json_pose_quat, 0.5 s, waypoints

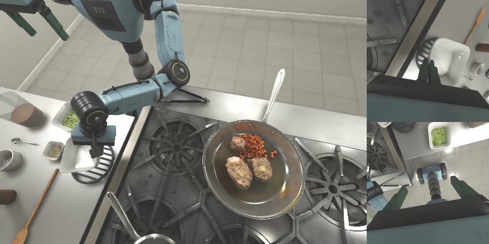R 357 3 369, 0 0 -100, 0 -100 0, 110. L 616 174 130, 35 -25 -90, 31 -88 36, 4. Camera 675 539 666, -40 -19 -90, -27 96 -8
{"right": {"position": [0.357, 0.003, 0.369], "rotation": [0.000, -1.000, 0.000, 0.000], "gripper": 0.110}, "left": {"position": [0.616, 0.174, 0.130], "rotation": [0.159, 0.957, 0.187, 0.154], "gripper": 0.004}}

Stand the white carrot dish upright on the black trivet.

{"right": {"rotation": [0.001, -1.000, 0.000, 0.000]}, "left": {"position": [0.625, 0.149, 0.060], "rotation": [0.179, 0.955, 0.189, 0.145], "gripper": 0.000}}
